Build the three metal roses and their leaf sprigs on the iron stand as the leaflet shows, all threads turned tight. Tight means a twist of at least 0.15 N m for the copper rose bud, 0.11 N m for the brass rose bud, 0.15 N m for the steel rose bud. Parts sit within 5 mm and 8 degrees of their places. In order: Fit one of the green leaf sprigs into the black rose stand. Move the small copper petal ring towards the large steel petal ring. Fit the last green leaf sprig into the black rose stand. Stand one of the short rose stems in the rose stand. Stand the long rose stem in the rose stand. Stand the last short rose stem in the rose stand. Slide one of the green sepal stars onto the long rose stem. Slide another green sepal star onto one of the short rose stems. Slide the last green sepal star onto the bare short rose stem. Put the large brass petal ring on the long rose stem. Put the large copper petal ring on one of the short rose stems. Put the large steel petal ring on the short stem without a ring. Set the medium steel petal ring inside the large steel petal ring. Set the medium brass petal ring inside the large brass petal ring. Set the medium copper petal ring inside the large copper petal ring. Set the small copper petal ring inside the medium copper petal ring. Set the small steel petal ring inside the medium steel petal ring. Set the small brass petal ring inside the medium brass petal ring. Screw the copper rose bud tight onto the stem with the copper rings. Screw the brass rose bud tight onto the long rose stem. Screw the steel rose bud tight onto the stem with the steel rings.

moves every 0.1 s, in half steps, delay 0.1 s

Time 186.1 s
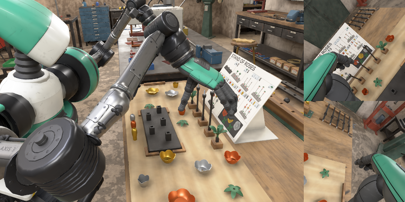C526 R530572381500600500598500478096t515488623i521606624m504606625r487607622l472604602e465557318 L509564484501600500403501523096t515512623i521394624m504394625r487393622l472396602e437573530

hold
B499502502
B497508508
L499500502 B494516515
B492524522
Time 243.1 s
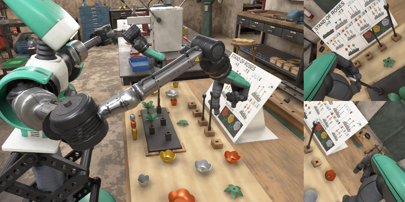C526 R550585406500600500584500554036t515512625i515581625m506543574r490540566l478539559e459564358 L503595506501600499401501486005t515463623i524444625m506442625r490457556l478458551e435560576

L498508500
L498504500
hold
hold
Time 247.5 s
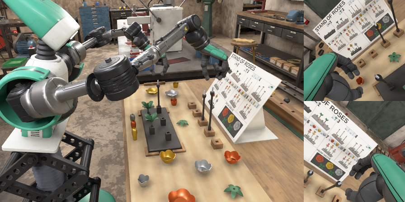C526 R553583462500600499599500515019t516532623i523565625m506566624r490540565l479539559e475554395 L504595521501600499400501500025t515473624i524433625m506433625r490460565l479461559e421565585

R500508502500502498500t499494502i501503501m500502501r500500501 L512536596500524500500e437522525
L512536594500524500500
L510534590500522498500
L509532580502520500500
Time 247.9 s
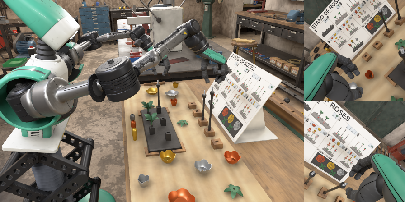C526 R553585463501600499599500514026t515526624i524567626m506567625r490540566l478539560e475555395 L506602541501600499401501517025t515473624i524433625m506433625r490460566l478461559e409570589

L508526569502516500500
L508522555500514500500
L506516541500510498500
L502508522
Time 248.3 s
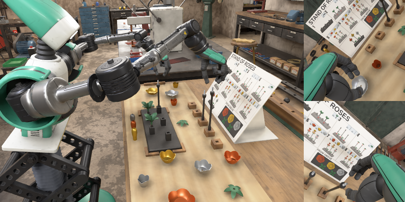C526 R554585463501600499599500514027t515526625i524567626m506567625r490540566l478539560e475555395 L508608554501600499404501528025t515473624i524433625m506433625r490460566l478461559e406572590

L499502508500502500500
hold
hold
hold
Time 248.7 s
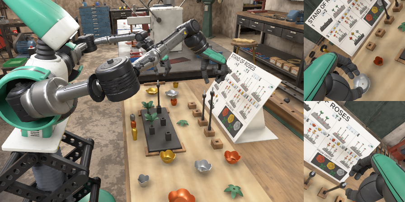C526 R554585463501600499599500514027t515526625i524567626m506567625r490540566l478539560e475555395 L508608556501600499404501529025t515473624i524433625m506433625r490460566l478461559e405572590

hold
R500512500
R500528500
R500538500
R500536500
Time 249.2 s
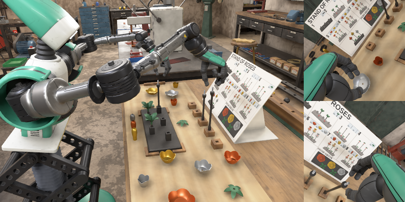C526 R554590463501600499599499514027t515526625i524567626m506567625r490540566l478539560e476557394 L508608556501600499404501529025t515473624i524433625m506433625r490460566l478461559e405572590

R500532500
R500528500
R500522500
R498516498
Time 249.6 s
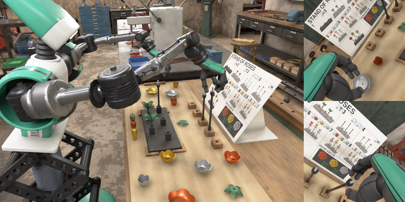C526 R554596463501600499599499514027t515526625i524567626m506567625r490540566l478539560e476560393 L508608556501600499404501529025t515473624i524433625m506433625r490460566l478461559e405572590

R498510498
hold
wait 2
Rt500507500i500494500m500495500
hold
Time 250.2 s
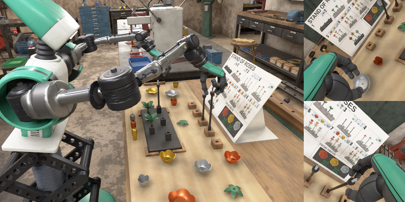C526 R554597463501600499599499514026t515526625i524567626m506567625r490540566l478539560e476560392 L508608556501600499404501529025t515473624i524433625m506433625r490460566l478461559e405572590

Rt500506500i500493500m500495500
Rt500505500i500493500m500495500
Rt500505500i500493500m500495500
Rt500505500i500493499m500495500
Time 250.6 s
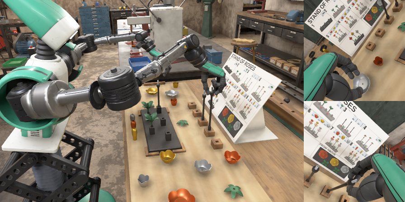C526 R554597463501600499599500514010t515534625i524558626m506560625r490540566l478539560e476560392 L508608556501600499404501529025t515473624i524433625m506433625r490460566l478461559e405572590

Rt500502499i500497499m500499500
Rt501508497i499495498m500497498r500500499l501500499
Rt502515495i498493498m500495497r500500497l501500497
R500498500t503519493i497491496m500493496
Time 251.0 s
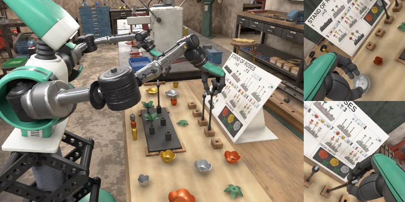C526 R554597463501600499599500514007t514535624i525556626m506558625r490540565l479539559e476560392 L508608556501600499404501529025t515473624i524433625m506433625r490460566l478461559e405572590

Rr500500497l501500497
Ri498490496m500492497r500500497
R498492500r500500497l500500498
R498482500r500500497l500500498
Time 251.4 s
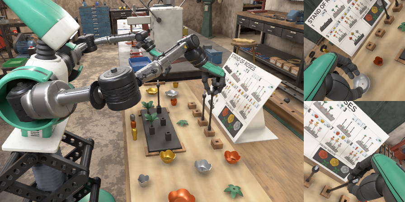C526 R554597463501600499599500514005t515537624i525556626m506558625r490540561l479539556e476560392 L508608556501600499404501529025t515473624i524433625m506433625r490460566l478461559e405572590

R500468500
R500458500m499492496r500501497l500501498
R492452503
R477450508e494474501
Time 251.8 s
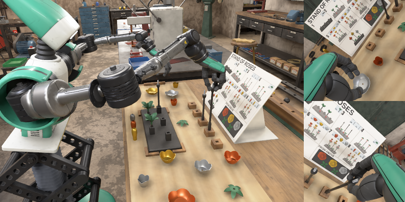C526 R554591463501600499599499514005t515537624i525555626m506558625r491540558l479540553e476557393 L508608556501600499404501529025t515473624i524433625m506433625r490460566l478461559e405572590

R460454512r499501499l500501499e490468495
R446454516e491472489
R434454519500500502500e487476487
R423456522r500501499l500501499e487478487
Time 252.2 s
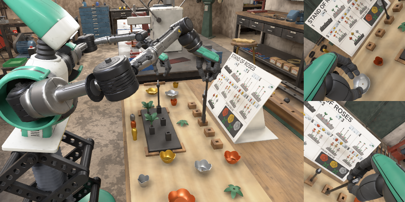C526 R545581466501600499599499514005t515537624i525555626m506558625r490541557l478541552e474552391 L508608556501600499404501529025t515473624i524433625m506433625r490460566l478461559e405572590

R417454525e485472488
R410456528
R410460528
R417464527
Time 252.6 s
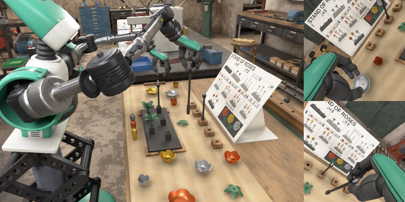C526 R528573471501600499599499514005t515537624i525555626m506558625r490542556l478542551e471546390 L508608556501600499404501529025t515473624i524433625m506433625r490460566l478461559e405572590

R425468524
R431476521
R438482519e492482503
R446492516502498502500e492484499
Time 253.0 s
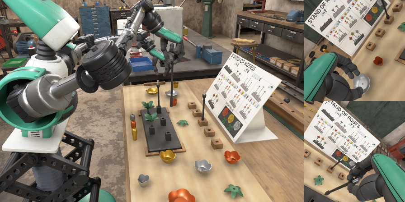C526 R513567475501600499599499514004t515537624i525555626m506558625r490542556l478542551e470543391 L508608556501600499404501529025t515473624i524433625m506433625r490460566l478461559e405572590

R458504513
R475522507
R490532503
R498532500
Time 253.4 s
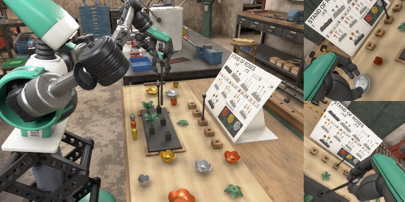C526 R505569477500600500599500514004t515537624i525555626m506558625r490542556l478542551e470543390 L508608556501600499404501529025t515473624i524433625m506433625r490460566l478461559e405572590

R500522500i496489496r500501500
hold
hold
hold
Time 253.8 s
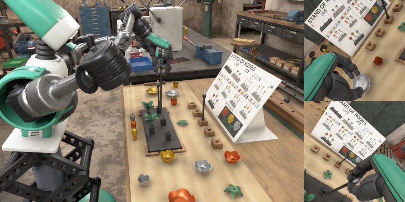C526 R505573477500600500599500515005t515537624i524556626m506558625r490543556l478542551e470544390 L508608556501600499404501529025t515473624i524433625m506433625r490460566l478461559e405572590

hold
R506514503
R509528507500500498500
R507536509
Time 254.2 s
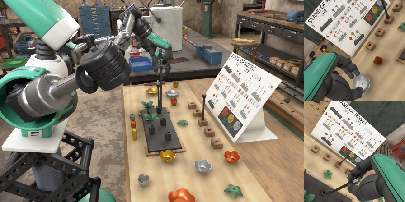C526 R506575478500600500599500514005t515537624i523556626m505558625r490543556l478542551e471545390 L508608556501600499404501529025t515473624i524433625m506433625r490460566l478461559e405572590

R503534506
R500528502
R500520500
R500514500
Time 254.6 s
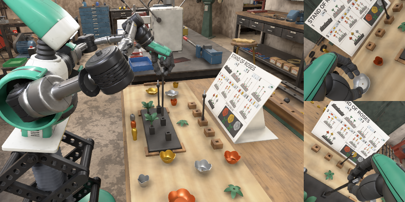C526 R507582479501600500599499515005t515537624i523556626m505558625r490543556l478542551e472548390 L508608556501600499404501529025t515473624i524433625m506433625r490460566l478461559e405572590

R500512500
R500510500t502516495
R498508500
R498504498
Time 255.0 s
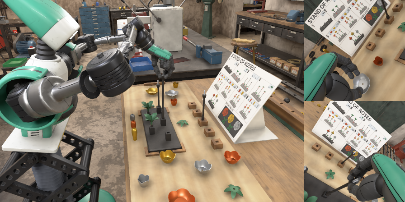C526 R507584479501600501599499515005t514537624i523556626m505558625r490543556l478542551e472549390 L508608556501600499404501529025t515473624i524433625m506433625r490460566l478461559e405572590

hold
R500500500
hold
hold
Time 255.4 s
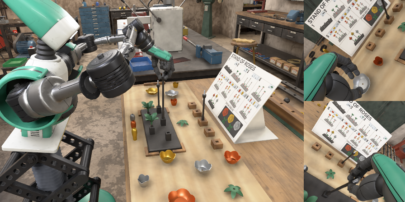C526 R507585479501600501599499515005t514537624i523556626m505558625r490543556l478542551e472549390 L508608556501600499404501529025t515473624i524433625m506433625r490460566l478461559e405572590

hold
R498506498
R496516498e498500496
R494522497
R494520497
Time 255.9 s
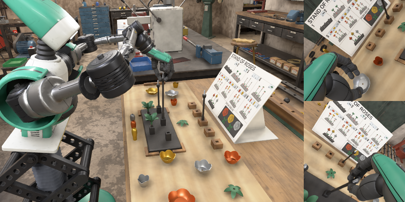C526 R506588478500600500599499515005t514537624i523556626m505558625r490543556l478542551e472550389 L508608556501600499404501529025t515473624i524433625m506433625r490460566l478461559e405573590

R496516498
R496516498
R496514498
R498510498
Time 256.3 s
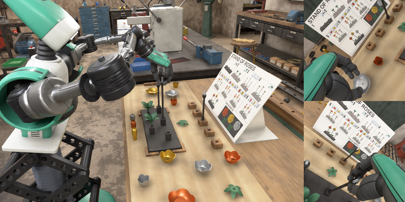C526 R505592478501600501599499515005t514537624i523556626m505558625r490543556l478542551e473551388 L508608556501600499404501529025t515473624i524433625m506433625r490460566l478461559e405573590

R500506498
hold
R498500500
hold
Rt502512496i499491497m500494498
Rt501504499i500497499m500498499
